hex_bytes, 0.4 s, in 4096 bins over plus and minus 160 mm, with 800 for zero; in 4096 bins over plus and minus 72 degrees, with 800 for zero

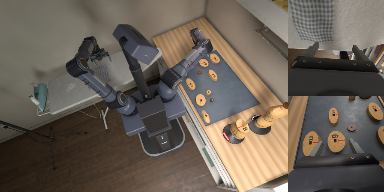R 299 1198 953, 26 64 -72, -94 0 -34, 83. L -512 959 830, 0 100 0, 95 0 32, 110. Base. Camera 1260, -17 87 46, 98 19 0

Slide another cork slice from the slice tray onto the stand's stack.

7727FD9E48008008003E9800800800800800800000800800800
